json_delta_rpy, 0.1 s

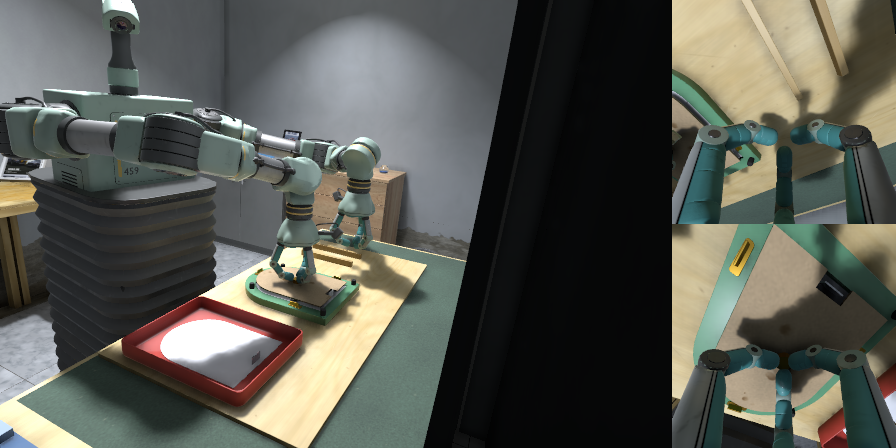R 486 114 42, 5 -4 -100, 19 -98 5, 12, tips 0 -15 132, 12 7 132, -12 7 132. L 520 306 84, 0 0 -100, -13 99 0, 16, tips 0 16 133, 13 -8 132, -14 -8 133. Base. Camera 984 -553 443, -50 82 -30, 84 54 8

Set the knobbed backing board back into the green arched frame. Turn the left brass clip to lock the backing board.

{"right": {"position": {"x": 0.3, "y": -0.3, "z": -1.4}, "grip": 0.00}}
